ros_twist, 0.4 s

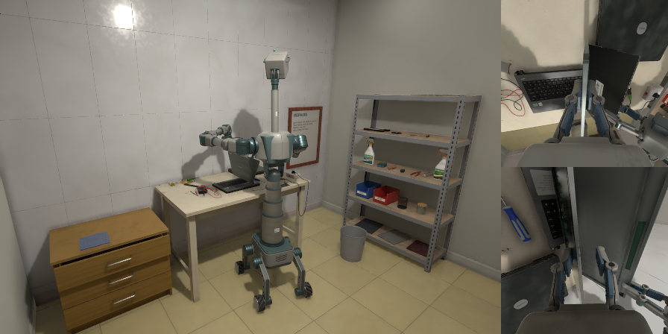R 458 31 957, -14 60 -78, -17 76 62, 40. L 552 157 1004, 4 -19 -98, 22 -96 19, 7. Base. Camera -1733 851 1532, 90 -35 -27, -36 -93 0

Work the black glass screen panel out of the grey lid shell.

right_twist: {linear: {x: 0.013, y: -0.060, z: -0.045}, angular: {x: -0.34, y: -0.09, z: -0.01}}
right_gripper: {position: 0.000}
left_twist: {linear: {x: 0.000, y: 0.000, z: 0.000}, angular: {x: 0.00, y: 0.00, z: 0.00}}
left_gripper: {position: 0.000}
cmd_vel: {linear: {x: 0.000, y: 0.000}, angular: {z: 0.000}}
